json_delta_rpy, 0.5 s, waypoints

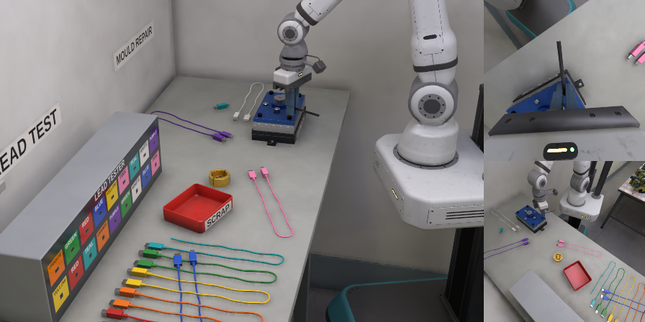R 388 -142 96, -1 0 -100, 71 71 -1, 5. Camera 700 1520 881, -9 -87 -49, -99 11 -1

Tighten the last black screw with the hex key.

{"arm": {"position": {"x": 3.3, "y": 1.4, "z": -0.2}, "rotation": {"roll": 0.0, "pitch": -0.1, "yaw": -35.5}, "grip": 0.00}}
